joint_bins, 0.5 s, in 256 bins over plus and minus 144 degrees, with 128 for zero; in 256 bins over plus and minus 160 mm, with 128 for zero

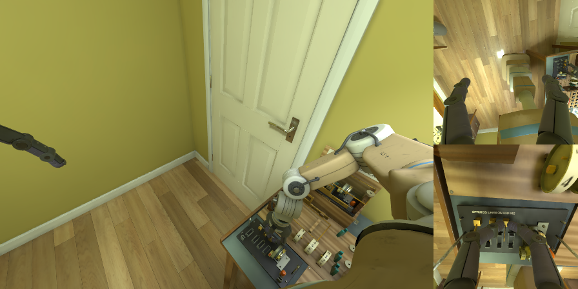R joints 58 57 -113 104 -43 -28 -61, 230 -369 29, 0 0 -100, -99 -16 -1, 3, tips 0 -10 146, 0 10 146. L joints 148 3 -133 81 -66 63 -112, 400 161 530, 0 0 -100, 0 -100 0, 126, tips 0 75 146, 0 -74 147. Torso joints 668. Base. Head -30 40. Camera 88 -43 739, 66 -38 -65, -50 -87 0

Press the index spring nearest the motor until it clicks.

128 127 128 127 128 128 128 2 128 129 127 128 126 127 128 128 128 128 128 128 128 255 128 128 128 128 128 128 128 128 128 128 128 128
